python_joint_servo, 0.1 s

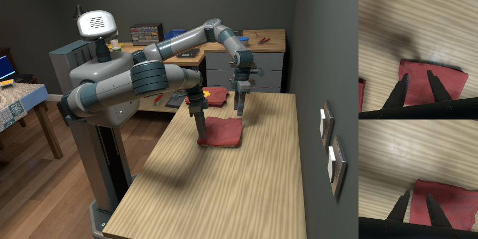R joints 114 13 -113 116 -82 65 87, 499 13 876, 11 2 -99, -18 98 0, 44. L joints 109 36 -112 96 -70 80 84, 616 202 897, -9 -3 -100, 49 -87 -2, 49. Torso joints 589. Base. Camera 883 -962 1572, -39 77 -51, 91 39 -10
right.servo_j([1.993, 0.223, -1.966, 2.022, -1.424, 1.134, 1.524])
right.gripper.move(0.044)
left.servo_j([1.909, 0.621, -1.946, 1.669, -1.228, 1.403, 1.463])
left.gripper.move(0.049)
torso.move(0.589)
base.move(0.000, 0.000, 0.000)

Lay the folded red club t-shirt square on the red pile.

right.servo_j([1.993, 0.224, -1.965, 2.019, -1.421, 1.135, 1.521])
left.servo_j([1.879, 0.551, -1.916, 1.609, -1.228, 1.413, 1.318])
left.gripper.move(0.047)
